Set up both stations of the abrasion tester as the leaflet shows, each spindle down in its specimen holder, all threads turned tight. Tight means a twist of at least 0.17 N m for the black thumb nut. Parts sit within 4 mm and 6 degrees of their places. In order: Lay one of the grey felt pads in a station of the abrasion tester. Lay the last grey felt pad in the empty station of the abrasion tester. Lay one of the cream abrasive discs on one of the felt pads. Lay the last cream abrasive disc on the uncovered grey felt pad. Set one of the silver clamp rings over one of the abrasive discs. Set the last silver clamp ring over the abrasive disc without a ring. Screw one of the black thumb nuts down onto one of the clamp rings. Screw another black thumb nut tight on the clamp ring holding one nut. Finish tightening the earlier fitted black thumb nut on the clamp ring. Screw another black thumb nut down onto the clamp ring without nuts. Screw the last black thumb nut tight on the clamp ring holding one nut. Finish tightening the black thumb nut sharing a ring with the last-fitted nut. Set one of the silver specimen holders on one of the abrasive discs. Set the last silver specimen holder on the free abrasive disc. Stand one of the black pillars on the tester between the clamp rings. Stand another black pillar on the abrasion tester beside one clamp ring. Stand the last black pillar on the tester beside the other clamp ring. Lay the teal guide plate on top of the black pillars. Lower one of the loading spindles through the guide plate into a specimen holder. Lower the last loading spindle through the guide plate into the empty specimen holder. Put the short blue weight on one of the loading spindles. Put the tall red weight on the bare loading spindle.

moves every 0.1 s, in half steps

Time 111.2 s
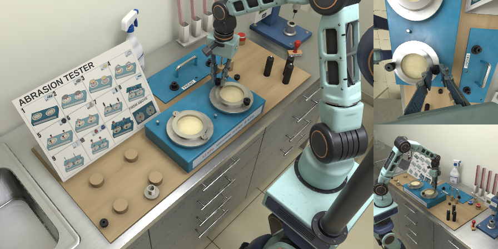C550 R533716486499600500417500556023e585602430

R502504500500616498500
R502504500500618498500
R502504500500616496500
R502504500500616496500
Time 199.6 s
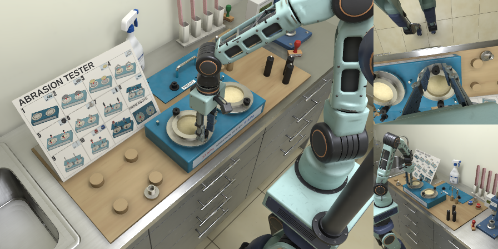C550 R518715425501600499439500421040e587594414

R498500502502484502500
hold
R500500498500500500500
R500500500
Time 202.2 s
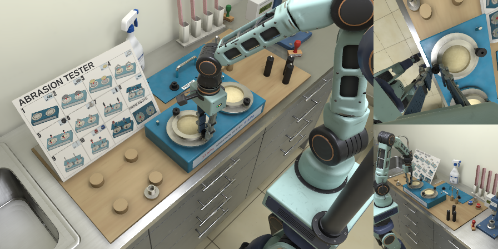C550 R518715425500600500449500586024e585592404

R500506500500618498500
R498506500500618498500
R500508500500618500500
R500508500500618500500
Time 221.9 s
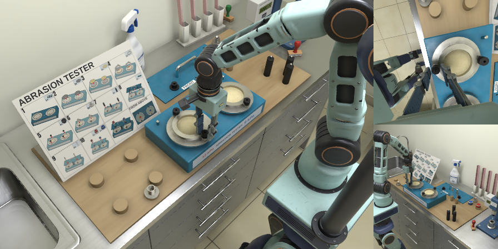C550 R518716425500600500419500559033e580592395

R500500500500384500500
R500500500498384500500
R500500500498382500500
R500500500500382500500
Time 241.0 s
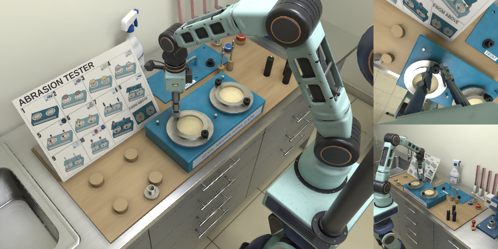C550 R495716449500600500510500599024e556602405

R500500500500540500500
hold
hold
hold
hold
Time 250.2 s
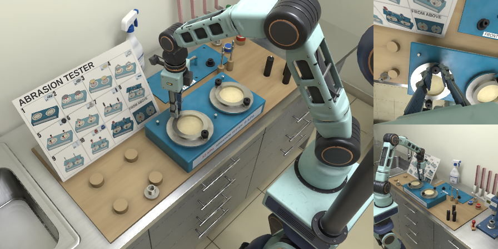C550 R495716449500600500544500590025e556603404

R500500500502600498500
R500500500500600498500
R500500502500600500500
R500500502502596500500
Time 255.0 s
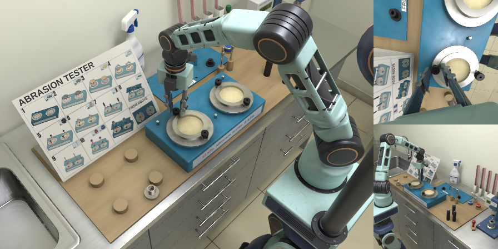C550 R495716449500600500596500473033e550605396

R500500500500390500500
R500500500498390500500e511494518
R500500500498388500500
R500500500498390500500
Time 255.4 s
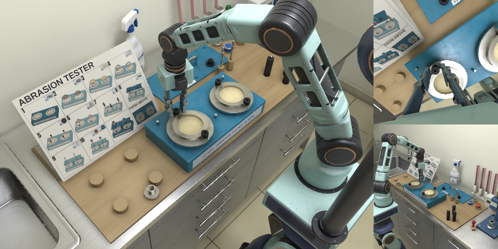C550 R495716449500600500585500553033e553603400

R500500500498390502500
R500500500498388502500
R500500500500390500500
R500500500500390500500
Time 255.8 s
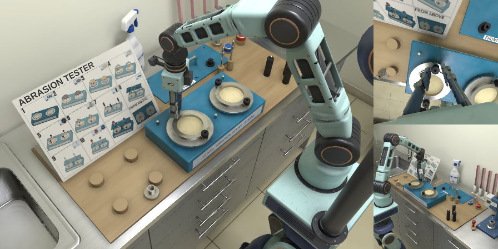C550 R495716449500600500519500598033e556602405

R500500500500388500500
R500500500498390500500e509500514
R500500500498392500500
R500500498498398502500
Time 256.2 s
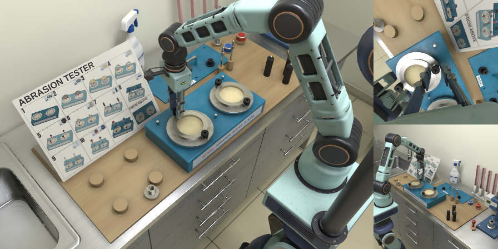C550 R495716449500600500440500580033e559602409

R500500500500434502500
R500500500
hold
hold
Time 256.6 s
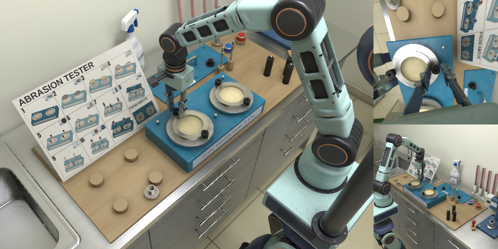C550 R495716449500600500420500560033e560602410

R500500500500500500485
hold
hold
hold
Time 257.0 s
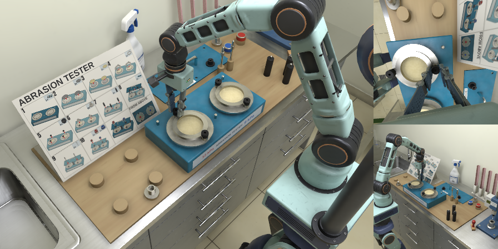C550 R495716449500600500420500560023e560602410

hold
R500500500500500500493
R500500500500508500500
R500500500500542500504
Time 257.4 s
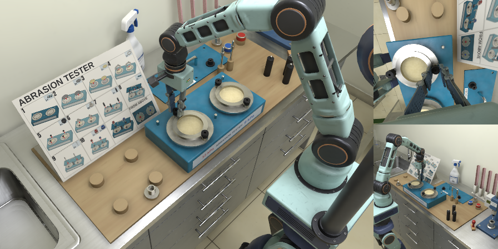C550 R495716449500600500421500561023e560602410

R500500500500580498500
R500500500500598498500
R500500500500602500500
R502500500502602500490
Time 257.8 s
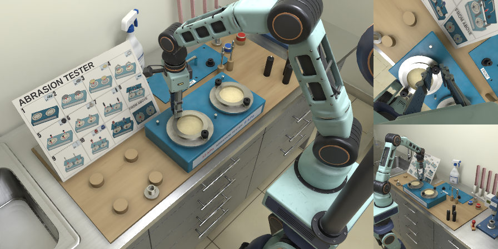C550 R495716449500600500475500597024e558602407

R502500500502596500490
R500500500500560500500
R500500500500522500500
hold
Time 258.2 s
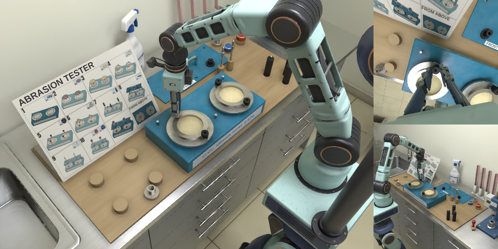C550 R495716449500600500519500598024e557602405

hold
hold
hold
R500500500500544498500e489504486
R500500500500586498500
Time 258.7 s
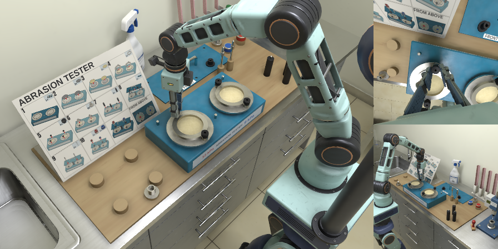C550 R495716449500600500540500592025e556602404

R498500500502600500490
R500500502502602500490
R500500502500602500500
R500500502500596500500
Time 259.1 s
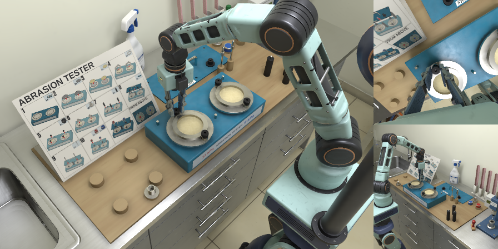C550 R495716449500600500591500541025e553603400

R502500500500562500500
hold
R502500500500504498500
hold
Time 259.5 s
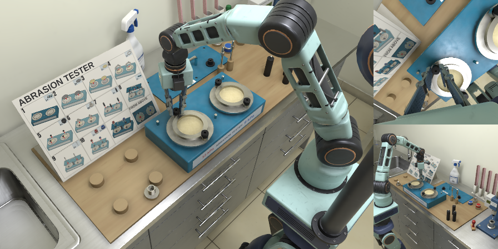C550 R495716450500600500597500523023e552604399

hold
hold
R502500500500542498500
R502500500502584498500
R500500500502600498500e481508471
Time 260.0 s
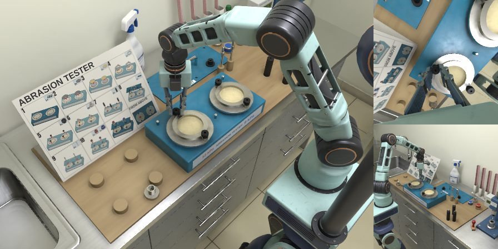C550 R495716449500600500600500494023e551604397

R502500502502604500500
R502500502502604500490
R500500500500598500490
R500500500500562500500
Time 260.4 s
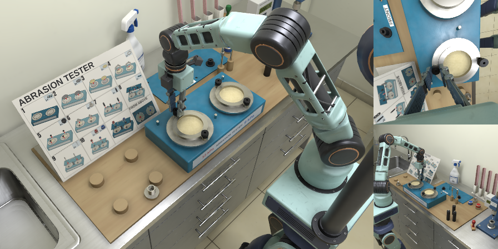C550 R495716450500600500569500428023e548606392

R500500500500522498504
R500500500
R500500500500502500500
hold
hold
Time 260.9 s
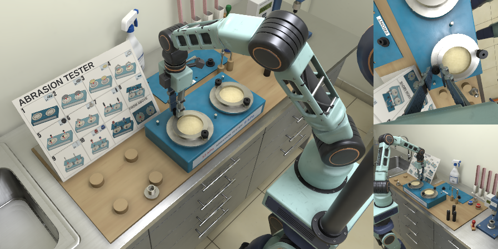C550 R495716449500600500562500422023e547606391

R500500500500502500517
hold
hold
hold
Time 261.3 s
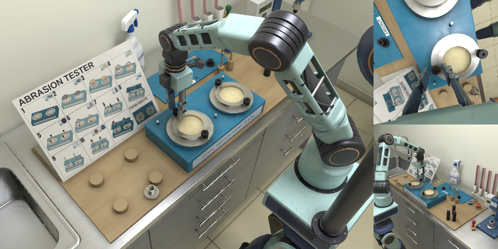C550 R495716449500600500562500421040e547606391

hold
hold
R498480494500498500500
R495462482
R484468451500494500500
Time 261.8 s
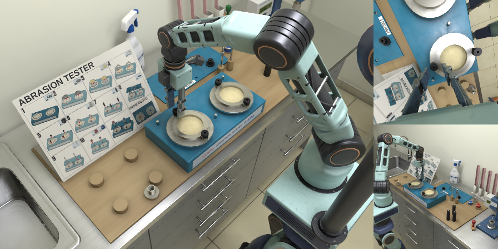C550 R494711447500600500563500422040e549605390

R475488421500492500500
R470508405500490500500
R470518403500488500500
R472522405500486500500
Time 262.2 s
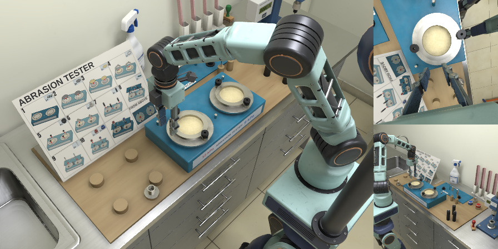C550 R488713426500600500569500428040e552603383

R472524405500486500500e496506460
R472524403500488500500
R470524405500488500500
R470524405498488500500
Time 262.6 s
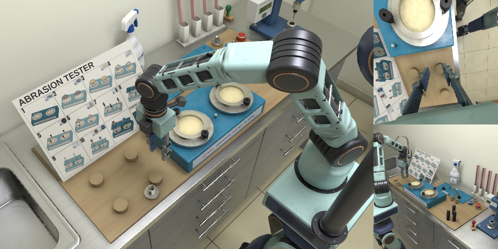C550 R482718405500600501576500435040e551605374

R470524407498488500500
R474528413500490500500
R477532427500492500500
R486532455
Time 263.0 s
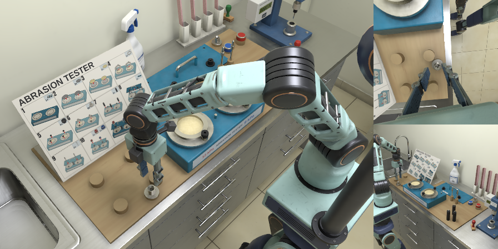C550 R476725388501600501580500440040e548608367

R495528484
R500516496
R500506500
hold
hold
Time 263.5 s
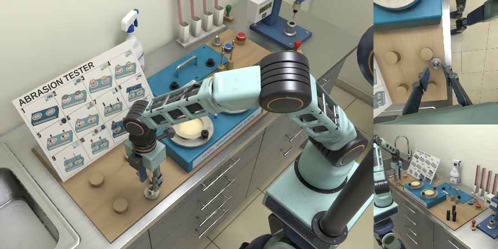C550 R476728387500600500580500440040e546610366

hold
hold
hold
R502520500
R504540500500498500500
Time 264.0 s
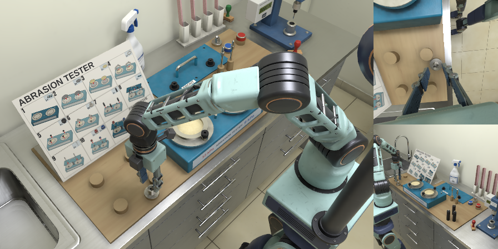C550 R476731387500600500580500440040e545611366

R502546500
R502538500
R500530500
R500520500
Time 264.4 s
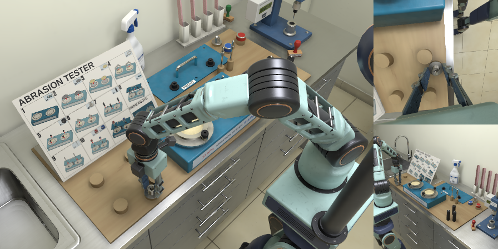C550 R476738387500600500581500441040e542614366

R500510500
hold
hold
R500500500500500500460
hold
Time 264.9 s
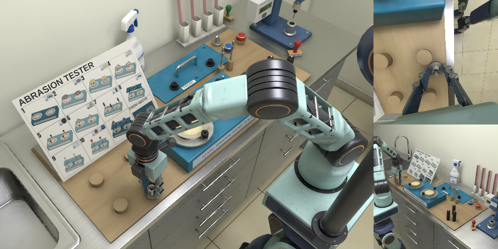C550 R476739387500600500581500441040e541614366

hold
hold
hold
hold
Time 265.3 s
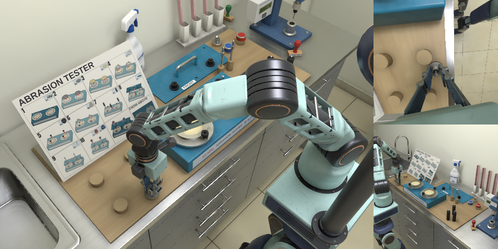C550 R476739387500600500581500441023e541614366

hold
hold
R500474500
R502446502
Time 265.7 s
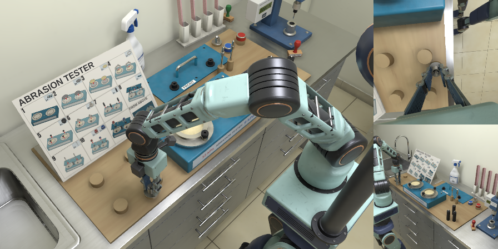C550 R476736387500600500581500441023e542613366

R509420514
R519406531
R530410549
R539424568e547464528
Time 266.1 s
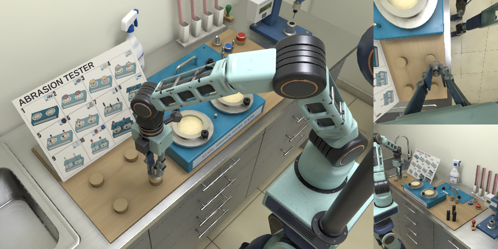C550 R481717395500600500581500441023e552605370

R547444580
R551458584
R554470590
R556476594500500500500
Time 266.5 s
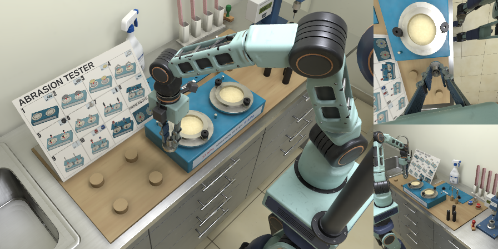C550 R493709414500600500581500441023e561598378

R556480594
R556484590
R551502582
R543520572
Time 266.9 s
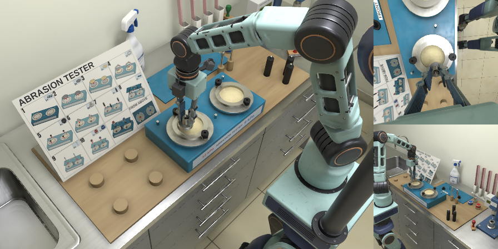C550 R505708433500600500580500441023e565596385

R524530545
R509530516
R502518500
hold
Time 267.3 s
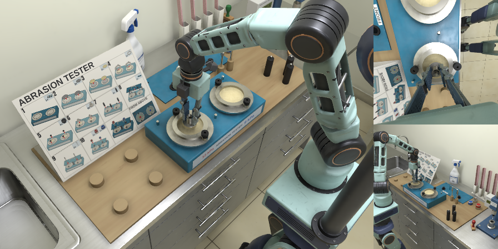C550 R507713437500600500580500441023e562597387

hold
hold
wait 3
R500506502
R500512504
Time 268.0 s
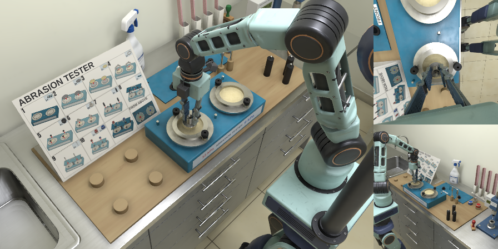C550 R507714437500600500581500441023e562597387

R500516504
R500514502
R500508498
R500502498
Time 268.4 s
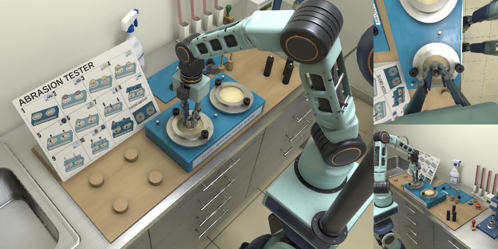C550 R507716438500600500580500441023e560598388

hold
hold
R500502500
hold
R500504500
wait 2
R500504500500500500519
hold
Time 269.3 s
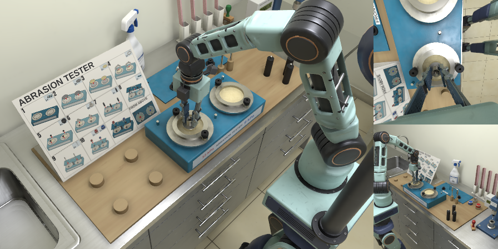C550 R507716438500600500580500441026e560598388

hold
hold
hold
hold
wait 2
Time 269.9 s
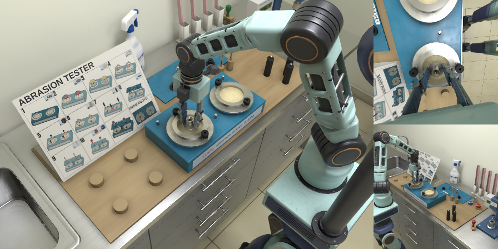C550 R507716438500600500580500441042e560598388

R500484500
R500464500
R500446500
R500440500
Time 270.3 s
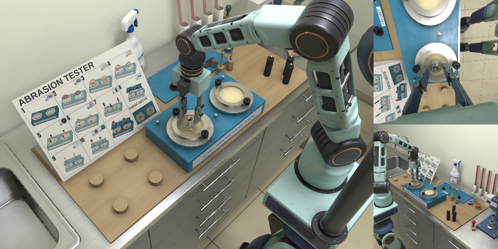C550 R507708438499600500580501441042e564596387

R500450500e520492493
R500468500e508496494
R498486500
R500496502
